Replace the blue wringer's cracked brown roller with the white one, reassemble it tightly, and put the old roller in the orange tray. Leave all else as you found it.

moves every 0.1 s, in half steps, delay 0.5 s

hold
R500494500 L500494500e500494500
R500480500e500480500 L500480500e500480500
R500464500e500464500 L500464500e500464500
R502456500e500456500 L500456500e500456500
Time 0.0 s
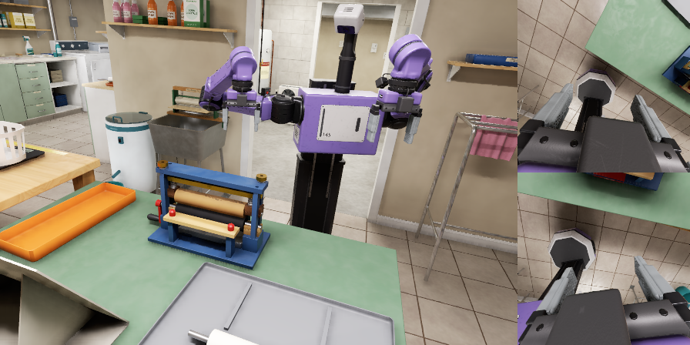C524 R494577513500600500400500495094e460564577 L597562455500600500400500494094e637527526

R502460500e500462500 L502462502e500460500
R502476500 L502478500e500476500
L500492500
hold
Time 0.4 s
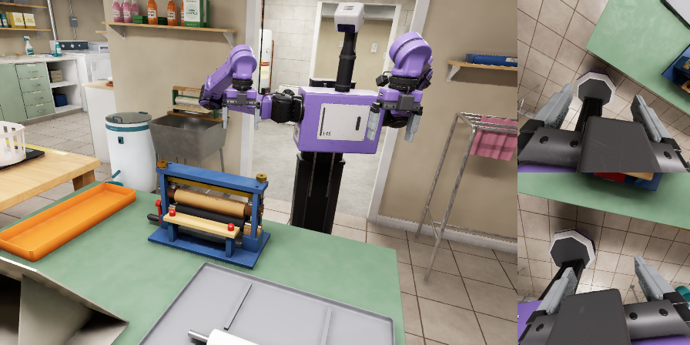C524 R494576513500600500400500495094e460562577 L597561455500600500400500494094e637526526

hold
hold
hold
B500500499
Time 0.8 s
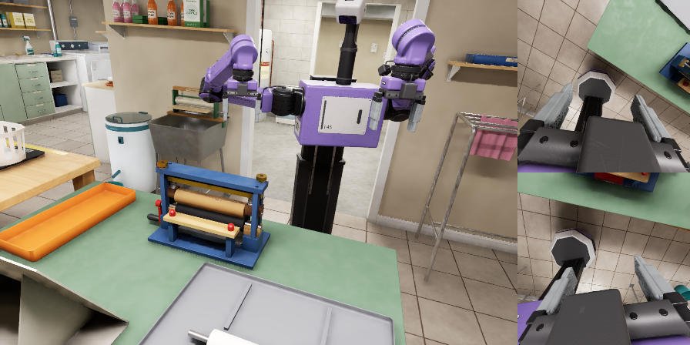C524 R494568513500600500400500495094e460555577 L597554455500600500400500494094e637519526

B500500494
B500500485
B500500475
R497500504 B500500466
B500500459
L498500502 B500500451
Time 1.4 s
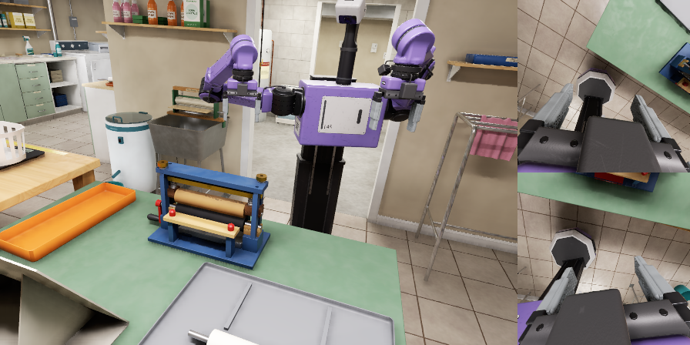C524 R494568513500600500400500495094e460555577 L597554455500600500400500494094e637519526

B500500444
L498500500 B500500437
R498500502 B500500431
L498498502 B500500426
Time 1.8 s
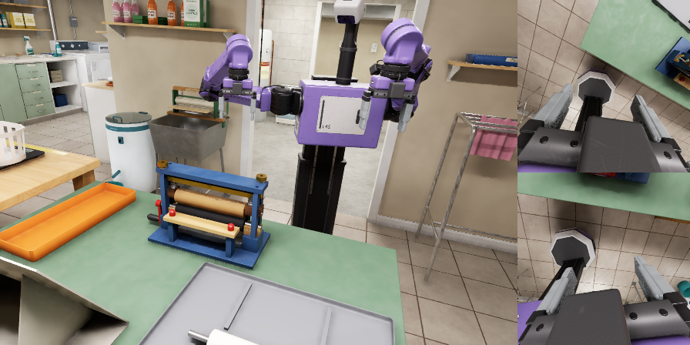C524 R489568519500600500400500501094e459555586 L588554455500600500400500501094e633518523

B500500422
B500500419
R502498502 B500500416
B500500415
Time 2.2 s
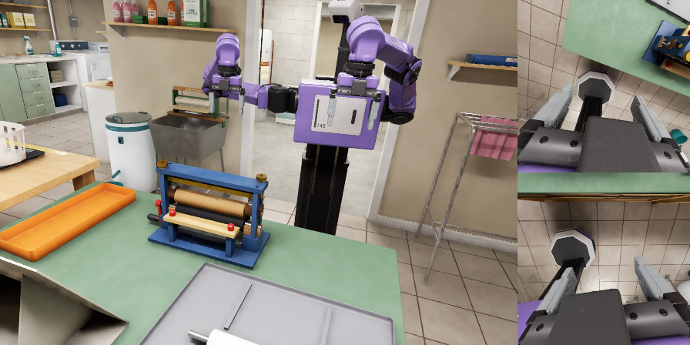C524 R478569537500600500401500517094e460555607 L566554457500600500401500517094e621519518

B500500414
B500500415
B500500416
B500500419
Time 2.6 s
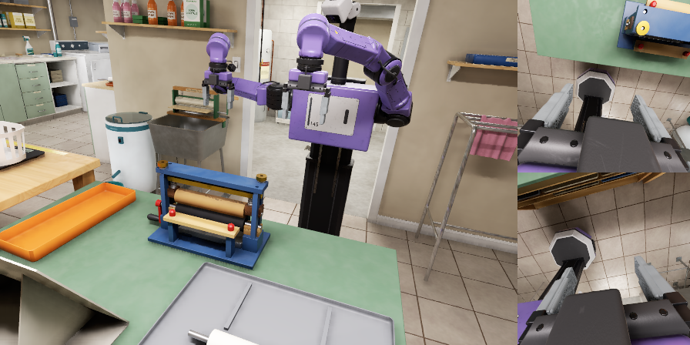C524 R468569564500600500408500539094e466555637 L535554467500600500408500538094e602519514

B500500422
B500500426
B500500432
B500500438
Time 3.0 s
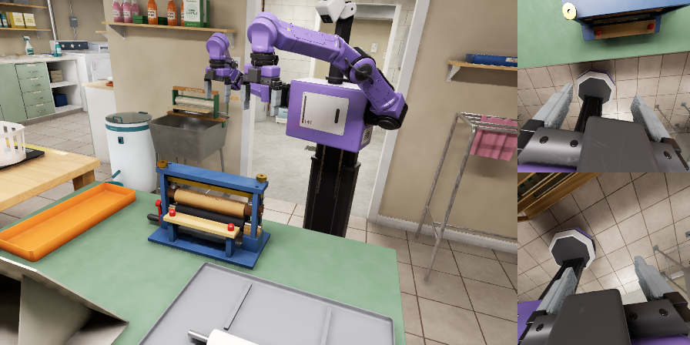C524 R464568592500600500418500558094e480555667 L509554483500600500418500557094e582519514

R500500498 B500500445
B500500452
B500500460
L501500496 B500500468
